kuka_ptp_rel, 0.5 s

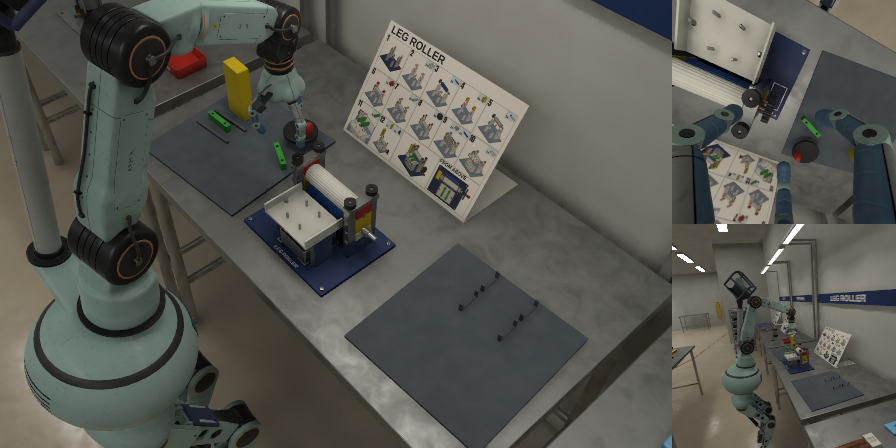R joints -11 5 104 -4 64 -72, 410 70 1082, 0 -3 -100, 10 99 -3, 89, tips 0 -60 147, 41 23 147, -43 25 147. Torso joints 257. Base. Camera -251 -875 2076, 43 50 -75, 76 -65 0

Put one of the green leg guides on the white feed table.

PTP_REL {A1 -6.62, A2 7.85, A3 -5.87, A4 -0.41, A5 -2.32, A6 -32.23}
GRIP(49.7)
SET_thumb({thumb_x 0.0, thumb_y 17.0, thumb_z 0.0})
SET_index({index_x -10.6, index_y -6.0, index_z 0.1})
SET_middle({middle_x 15.7, middle_y -8.9, middle_z 0.1})
